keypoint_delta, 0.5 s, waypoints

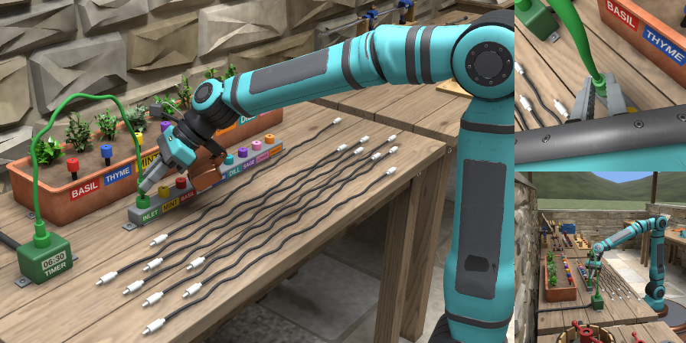R -228 637 1175, -68 71 -21, -29 0 96, 16. Camera 1527, 0 46 89, 100 -1 0

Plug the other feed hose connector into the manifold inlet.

R497517499498502516507502485
